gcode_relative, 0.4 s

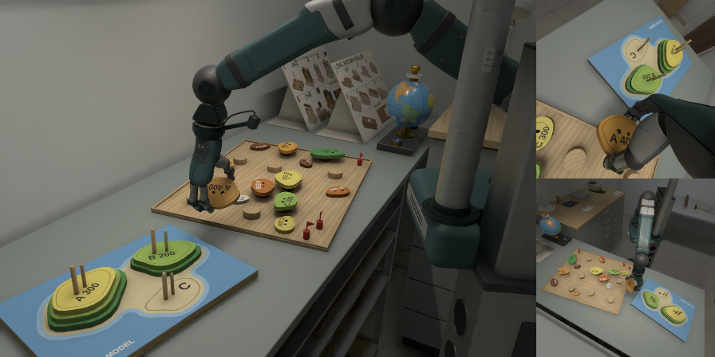R 144 591 106, 53 -21 -82, -69 45 -57, 71, tips 16 6 125, 21 91 125, 4 93 125. Base. Camera -752 409 541, 91 8 -40, 10 -99 3

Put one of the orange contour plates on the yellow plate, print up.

G91 G1 X-24.9 Y18.6 Z12.9 A11.4 B9.4 C-28.8 S56.1
